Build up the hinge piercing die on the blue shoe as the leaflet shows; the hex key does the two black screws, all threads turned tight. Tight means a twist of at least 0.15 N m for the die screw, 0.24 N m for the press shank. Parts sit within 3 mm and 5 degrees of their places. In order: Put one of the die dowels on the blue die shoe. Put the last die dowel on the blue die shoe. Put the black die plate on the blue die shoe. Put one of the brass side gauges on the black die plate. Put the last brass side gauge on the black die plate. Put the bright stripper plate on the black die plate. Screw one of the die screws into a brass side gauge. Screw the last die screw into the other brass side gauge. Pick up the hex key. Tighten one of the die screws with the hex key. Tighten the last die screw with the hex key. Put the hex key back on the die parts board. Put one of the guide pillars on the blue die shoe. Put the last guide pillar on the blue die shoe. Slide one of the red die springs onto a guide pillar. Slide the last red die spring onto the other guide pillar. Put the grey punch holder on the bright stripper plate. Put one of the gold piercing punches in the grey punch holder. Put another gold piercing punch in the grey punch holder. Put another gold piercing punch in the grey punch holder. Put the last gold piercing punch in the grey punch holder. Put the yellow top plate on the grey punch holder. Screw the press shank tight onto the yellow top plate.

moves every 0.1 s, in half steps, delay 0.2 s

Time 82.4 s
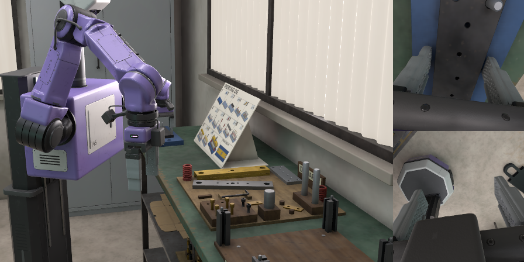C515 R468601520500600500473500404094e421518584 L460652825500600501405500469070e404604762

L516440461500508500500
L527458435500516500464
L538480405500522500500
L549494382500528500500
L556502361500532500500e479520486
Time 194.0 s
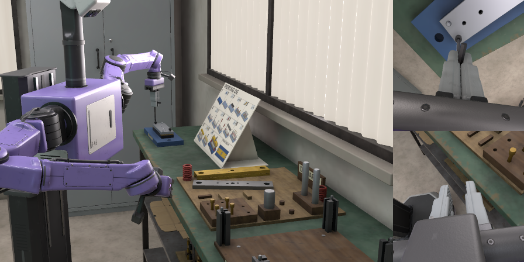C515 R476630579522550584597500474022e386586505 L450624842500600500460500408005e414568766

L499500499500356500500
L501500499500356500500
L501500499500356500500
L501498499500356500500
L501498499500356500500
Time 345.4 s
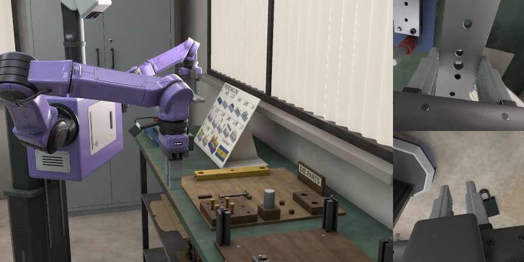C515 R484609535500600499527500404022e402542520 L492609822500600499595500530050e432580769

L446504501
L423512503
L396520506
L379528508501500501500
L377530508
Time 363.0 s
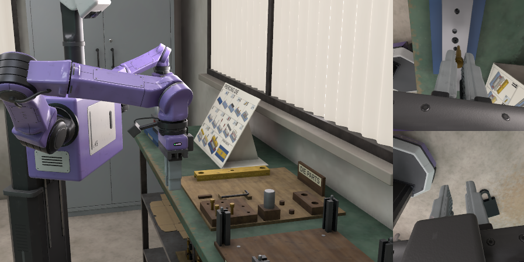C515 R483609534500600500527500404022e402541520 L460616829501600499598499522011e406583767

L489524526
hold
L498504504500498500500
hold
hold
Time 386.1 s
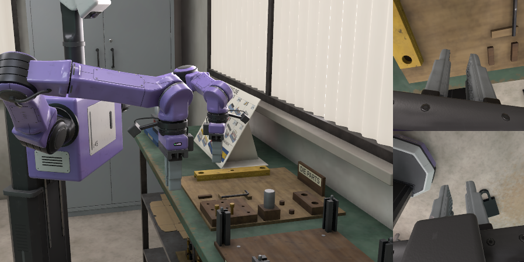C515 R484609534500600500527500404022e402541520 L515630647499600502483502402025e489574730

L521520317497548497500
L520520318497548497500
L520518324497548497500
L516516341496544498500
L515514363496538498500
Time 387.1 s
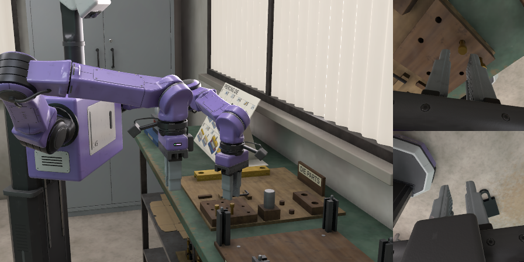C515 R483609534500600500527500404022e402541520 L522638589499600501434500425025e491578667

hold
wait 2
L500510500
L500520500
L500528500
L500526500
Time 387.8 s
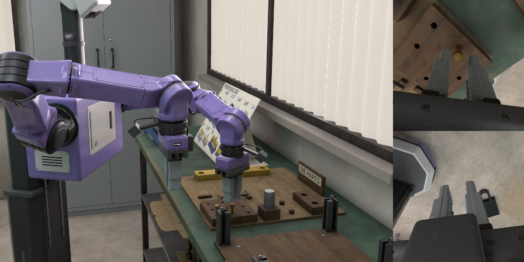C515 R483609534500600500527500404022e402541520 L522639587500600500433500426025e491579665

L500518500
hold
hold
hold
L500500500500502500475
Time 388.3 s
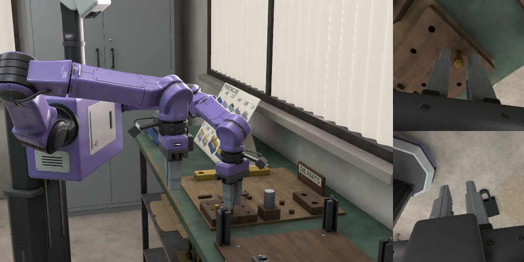C515 R484609534500600500527500404022e402541520 L523644587500600500433500426025e491581665

hold
hold
hold
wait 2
L500486500
L500470500
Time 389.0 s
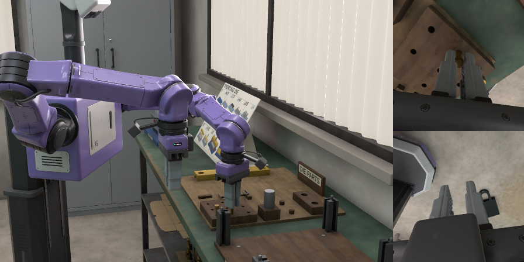C515 R483609534500600500527500404022e402541520 L523644587500600500432500427012e491581665

L500456500
L500448503
L500446511
L501446521500498500500
L501458548501490501500
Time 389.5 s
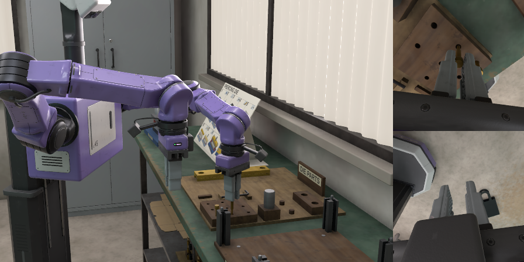C515 R483609534500600500527500404022e402541520 L523637587500600500432500427012e490579665

L500470574501482501500
L503482609501474501500
L503484636500468500500
L502484659500464500500
L499482670501462501500
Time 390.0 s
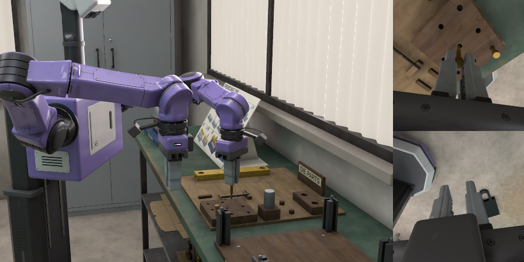C515 R483609534500600500527500404022e402541520 L523630600500600500440500420012e494573676

L497482677501462501500e492496668
L497482677503462503500
L496484678501462501500
L493484678501462501500
L487484678501460501500
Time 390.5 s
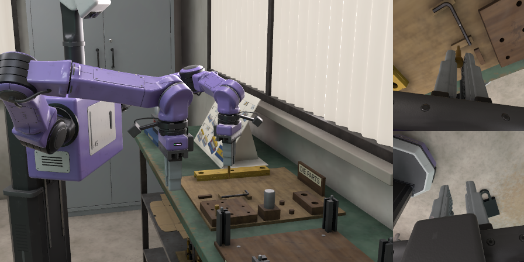C515 R483609534500600500527500404022e402541520 L523626634501600500462500407012e495571710

L484484678501460501500
L480482676501460501500
L476482677503460503500
L470482674503462503500
L468484671501462501500
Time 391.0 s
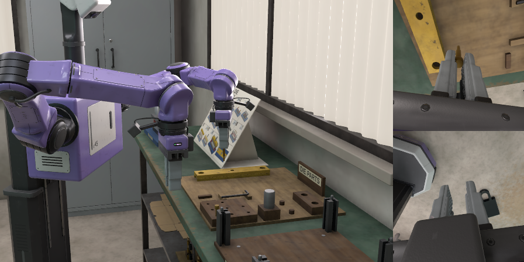C515 R484609534500600500527500404022e402541520 L521623669501600499488499401012e482572741

L468486657501466501500
L467488642501468501500
L470488623503472503500
L470490615501474501500
L467488620501472501500
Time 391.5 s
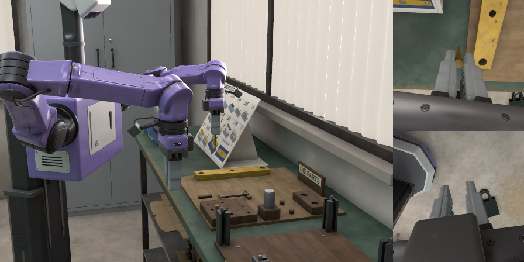C515 R483609534500600500527500404022e402541520 L515620701501600499513499401012e459579761

L461488634501468501500
L452486651501466501500e396548526
L446484659501464501500
L440484665501462501500
L435482666503462503500
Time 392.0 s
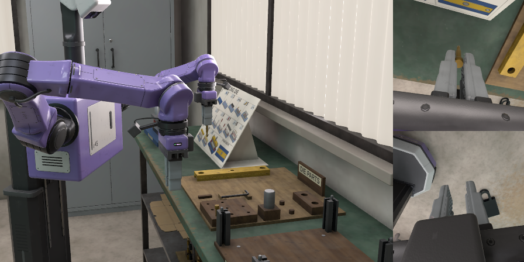C515 R484609534500600500527500404022e402541520 L507617727501600499533499406012e441589768

L433482666503462503500
L428482664503462503500e401488496
L424484663501462501500e405476492
L421484662503462500500e414466490
L417482661503464500500e425466487
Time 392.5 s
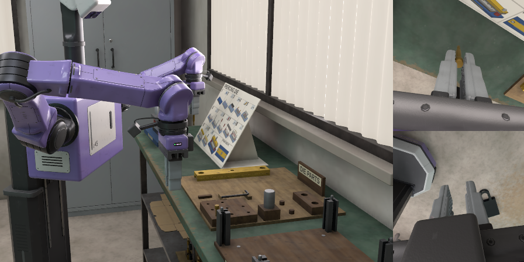C515 R484609534500600500527500404022e402541520 L494614760500600499556499417012e420593769

L416480659503464500500e435468486
L414480658501464501500
L413484656501464501500
L415484652501464501500
L419488643503466500500
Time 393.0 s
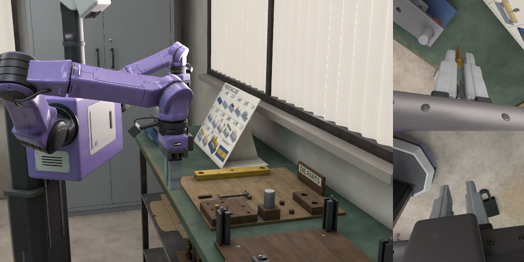C515 R483609534500600500527500404022e402541520 L478610792500600499575499434012e405587767

L431498623503470500500
L445514600503474500500
L462538571
L474556546501490501500
L486562526
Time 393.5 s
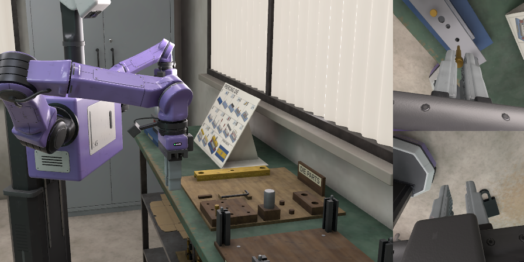C515 R483609534500600500527500404022e402541520 L464610817500600499587499452012e403583766

L492556512
L498536504
L500518500
hold
hold
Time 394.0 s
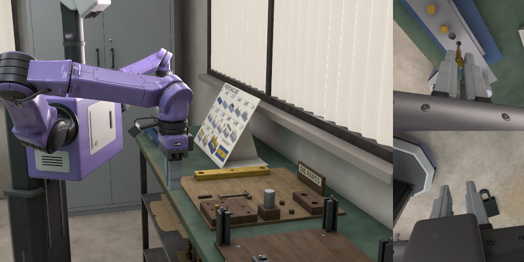C515 R483609534500600500527500404022e402541520 L461620821500600500589500454012e403588766

hold
hold
hold
L499500499
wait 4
L500504500
L500508500
L500512500
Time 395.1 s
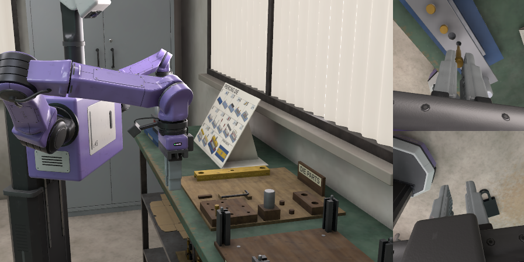C515 R483609534500600500527500404022e402541520 L461621821500600500589500454012e403589766

L500514500
L500516500
L500514500
L500514500
L500514500
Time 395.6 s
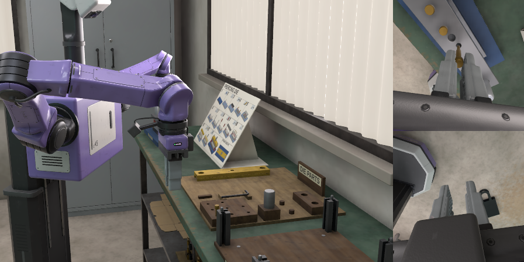C515 R483609534500600500527500404022e402541520 L461623821500600500589500454012e402590766

L500516500
L500514500
L499514501
L499514501
L500516500
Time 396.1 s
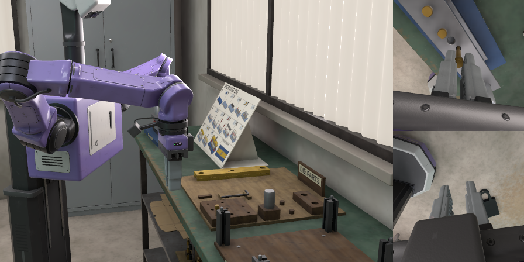C515 R483609534500600500527500404022e402541520 L461626821500600500589500454012e402592765

L500516500
L500514500
L500514500
L500514500
L500514500
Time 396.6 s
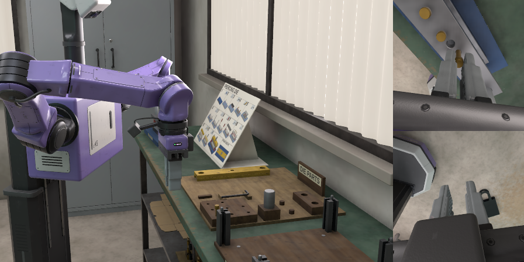C515 R483609534500600500527500404022e402541520 L461629821500600500589500454012e402594765

L500516500
L500516500
L500516500
L500514500
L500514500
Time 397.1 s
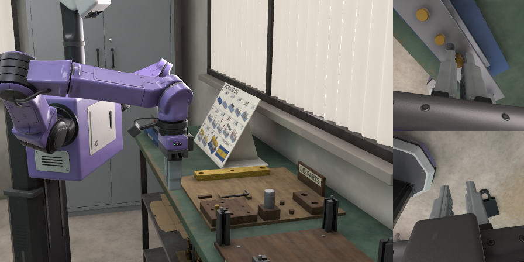C515 R483609534500600500527500404022e402541520 L461632821500600500589500454012e402595765

L500514500
L500514500
hold
hold
L499506501500500500500
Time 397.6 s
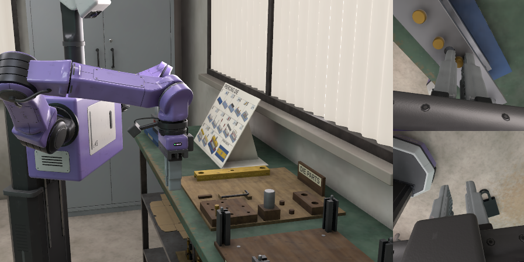C515 R483609534500600500527500404022e402541520 L461635821500600500589500454012e402597765

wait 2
L499506501500500500513
L500504500
L500502500
L500498500
L500490500
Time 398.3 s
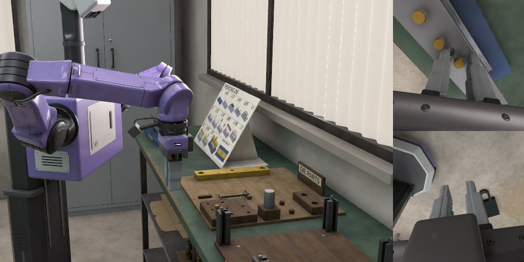C515 R483609534500600500527500404022e402541520 L461635821500600500589500454025e402597764

L500476500
L500450500
L502428496
L509422486
L517430471500502500500
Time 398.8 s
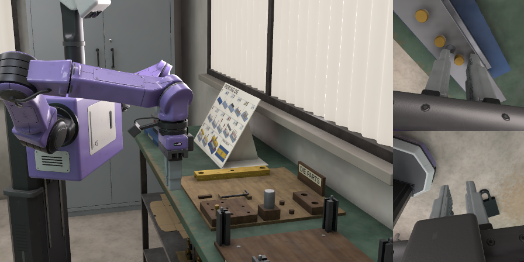C515 R484609534500600500527500404022e402541520 L461632821500600500589500454025e401596765

L529454449500512500500
L541476427499524501500
L556494399499536501500
L569506377499540501500
L578510360500544500500
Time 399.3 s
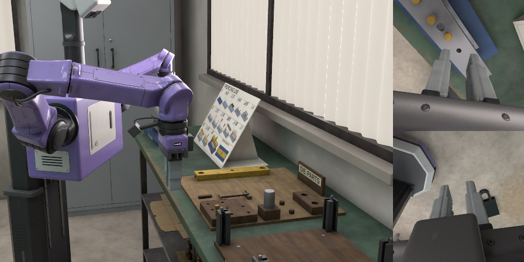C515 R483609534500600500527500404022e402541520 L465620815500600501586500450025e401590765

L582512350499544499500
L584512346499546499500
L584512343497546500500
L583512342499546501500
L581512340497546500500
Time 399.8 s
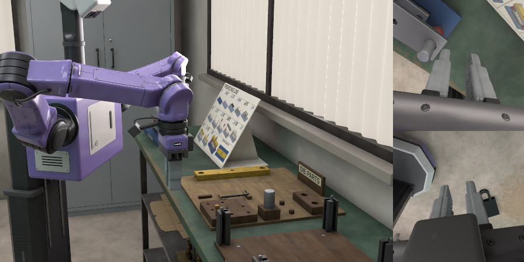C515 R483609534500600500527500404022e402541520 L480621788500600501568501427025e403593766

L577512339497546500500
L573512337499548499500
L569512336499548499500
L563512336499548499500
L559512334499548499500
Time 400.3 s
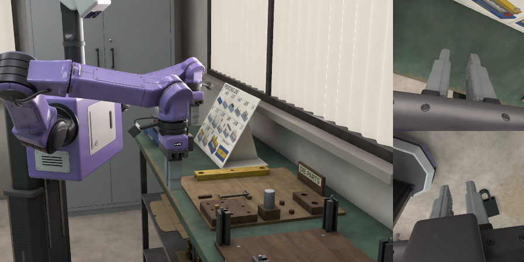C515 R483609534500600500527500404022e402541520 L496624756500600500541501409025e417594769

L553512331499548499500
L549512329499548499500
L545512328497550500500
L542512328497550500500
L537514327497550500500
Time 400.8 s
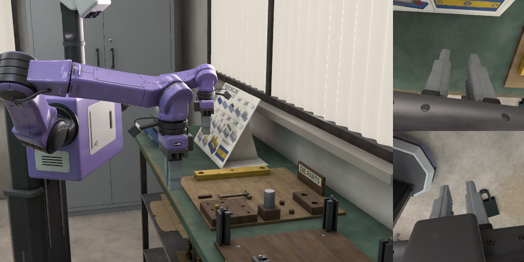C515 R484609534500600500527500404022e402541520 L508627723500600501509501400025e440589768

L531514324499550499500
L525514324499548499500e630456410
L521512323499550499500
L517512321497550500500
L511512321497550500500
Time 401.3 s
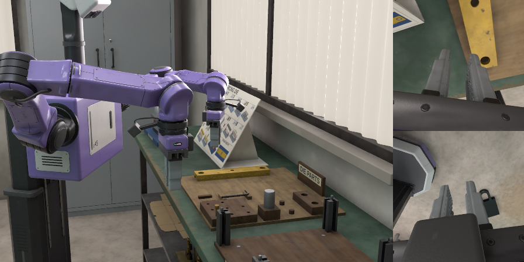C515 R484609534500600500527500404022e402541520 L515629688500600501474501403025e467577756

L506514320497550500500
L501514322496550498500
L497512320496550498500
L493512321496548498500e557506349
L487512321497548500500
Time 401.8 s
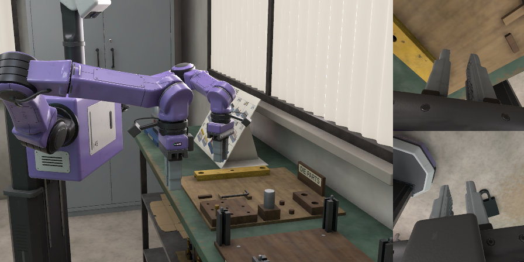C515 R484609534500600500527500404022e402541520 L518632653499600502443501418025e488572731

L482514321497548500500
L480512322499548499500
L479512324497548497500
L481510329497546497500
L481510346497542500500
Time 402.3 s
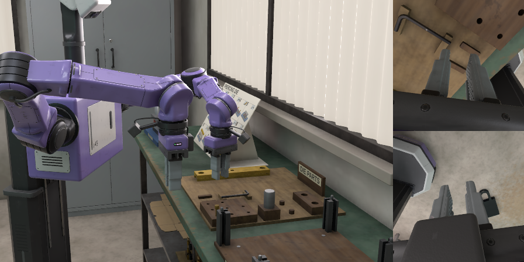C515 R484609534500600500527500404022e402541520 L515635618499600501419500442025e497573699

L485510369497536500500
L490514403497526500500
L494518437497518497500
L497516467
L501510486
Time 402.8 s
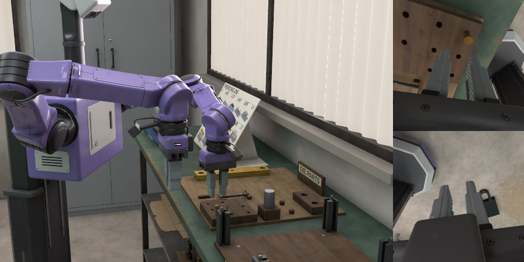C515 R483609534500600500527500404022e402541520 L512637589499600501406499466025e492575669

hold
hold
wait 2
L503510500
L503522500
L503528500
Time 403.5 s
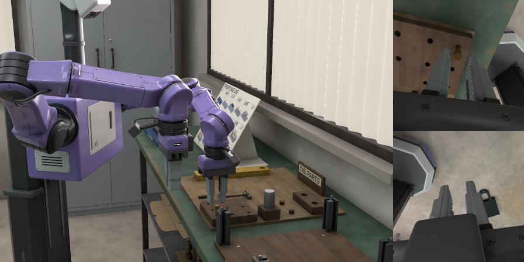C515 R483609534500600500527500404022e402541520 L511639584500600500405500470025e490576665

L501528501
hold
hold
L500502500
hold
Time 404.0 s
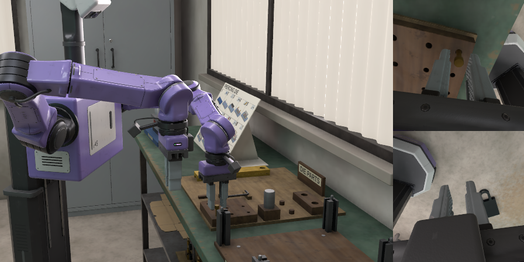C515 R484609534500600500527500404022e402541520 L512643585500600500405500470025e491579665

L500500500499500501475
hold
hold
hold
hold
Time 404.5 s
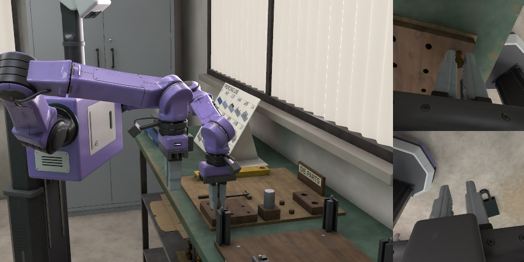C515 R484609534500600500527500404022e402541520 L512644585500600500405500470012e491579665

hold
L500486500
L500470500
L500456500
L500450503
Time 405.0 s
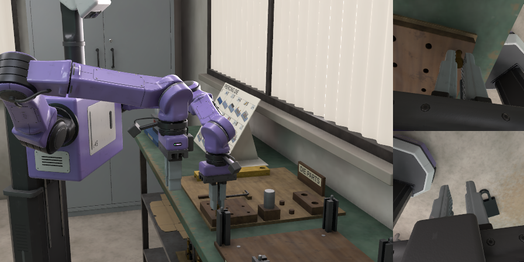C515 R484609534500600500527500404022e402541520 L512643585499600500405499470011e491579666

L498448510
L499446523
L500458547500492500500
L501470575500482500500
L501480608500472500500
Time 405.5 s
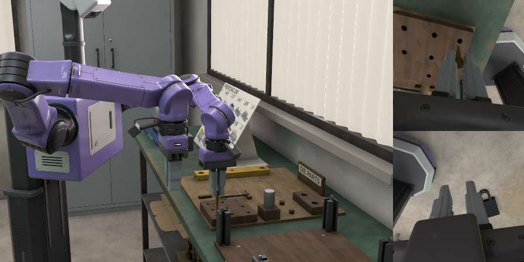C515 R483609534500600500527500404022e402541520 L512633586500600499405500470011e491574667

L503482633501468501500
L502484653501464501500
L501484663503462503500
L499484667503462500500
L498484668504462502500
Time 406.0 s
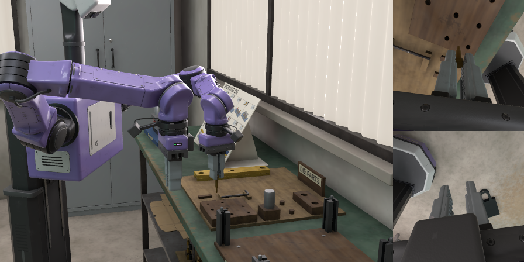C515 R484609534500600500527500404022e402541520 L512629610500600499412500452011e496570689

L498484668503462500500
L495484668501462501500e451506654
L492484668501462501500e439512649
L486482668501462501500
L483482668503462503500
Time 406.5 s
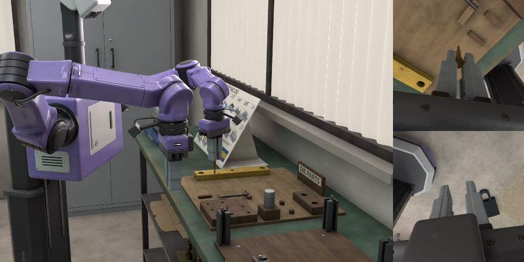C515 R484609534500600500527500404022e402541520 L512625643501600499428500431011e491568722

L482482666503462503500
L479484666503462503500
L477484663503462500500
L474486652503464500500
L473488636503468500500
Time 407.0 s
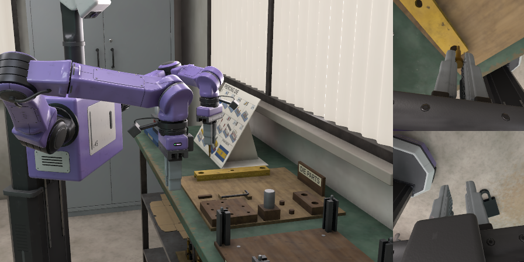C515 R484609534500600500527500404022e402541520 L509622676500600499448500414011e474572749

L474490619501472501500
L476490609503474503500
L474488616503472503500
L469486632501470501500
L464486647501466501500e391560524
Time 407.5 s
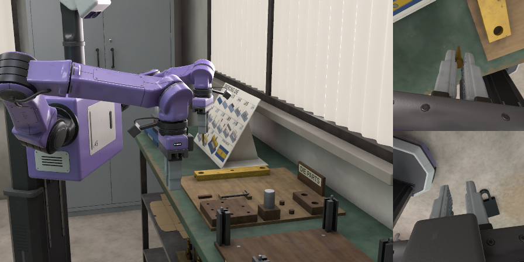C515 R483609534500600500527500404022e402541520 L504619702500600500468500405011e452582764

L457486657501464501500e385550517
L453486661503462503500
L450484661503462503500
L447484661503462500500e385492497
L444482661503464500500e387476493
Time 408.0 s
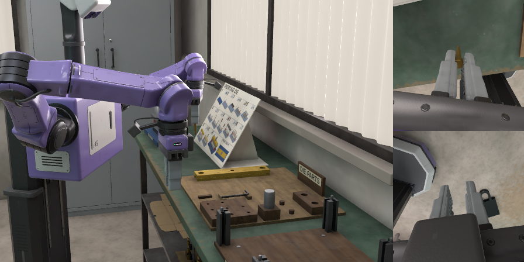C515 R483609534500600500527500404022e402541520 L496616732500600499491499400011e431594769

L441482660503464500500
L439482657503464500500
L436482657501464501500
L436484657501464501500
L433484657501464501500
